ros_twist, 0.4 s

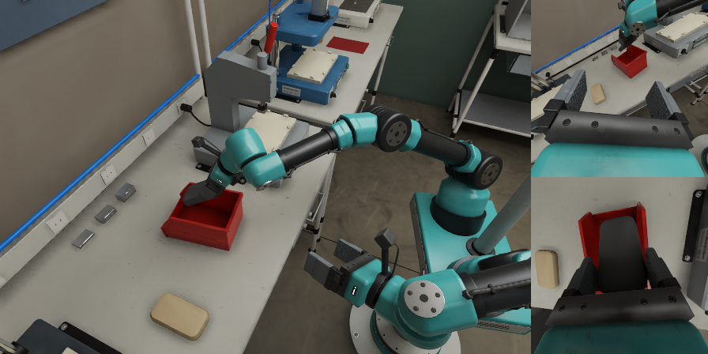R 846 104 196, 58 -3 -82, -6 -100 -1, 74. L 523 369 330, 80 -57 -17, -58 -67 -47, 94. Camera 585 726 910, 11 -68 -72, -99 -16 0

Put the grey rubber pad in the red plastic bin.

right_twist: {linear: {x: 0.066, y: 0.031, z: -0.183}, angular: {x: 0.01, y: 0.01, z: -0.02}}
right_gripper: {position: 0.062}
left_twist: {linear: {x: 0.000, y: 0.000, z: 0.000}, angular: {x: 0.00, y: 0.00, z: 0.00}}
left_gripper: {position: 0.094}
